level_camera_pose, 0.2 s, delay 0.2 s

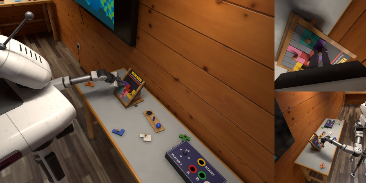R -42 884 1091, 63 64 44, -4 -54 84, 12. Base. Camera 1006, 5 66 75, 100 -8 0
R490721523563564544496446584012 B500500500

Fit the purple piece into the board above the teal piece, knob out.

R490721523563565544496447584027
